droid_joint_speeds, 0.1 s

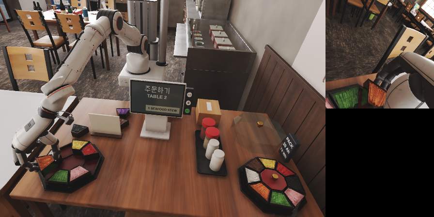R joints 12 51 64 -43 42 44, 846 -222 97, 1 2 -100, 70 -71 0, 50, tips 22 21 177, 34 92 179, 9 93 178, -15 61 80, -31 59 73. Torso joints 460. Base. Camera 1275 241 719, -80 -4 -60, -8 100 5

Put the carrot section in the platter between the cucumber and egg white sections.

[0.00, 0.00, 0.00, 0.00, 0.00, 0.00, 0.74, 0.000, 0.000, 0.000, 0.000, 0.000, 0.000, 0.000, 0.000, 0.000, 0.000, 0.000, 0.000, 0.000, 0.000, 0.000, 0.000, 0.000, 0.000, 0.00]
